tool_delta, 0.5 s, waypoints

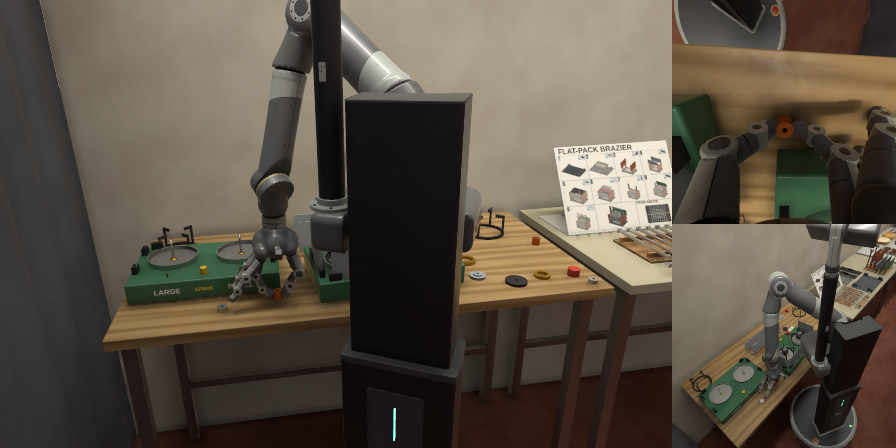R -169 616 1145, -2 100 -1, -99 -2 -15, 17, tips 0 -20 176, 30 112 167, 0 20 178, -30 111 168. Base. Camera 656, -1 36 93, 100 3 0

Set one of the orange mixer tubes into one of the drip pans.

R486521422500499530485t500512496i500487507m500481493r500493504 B500500500
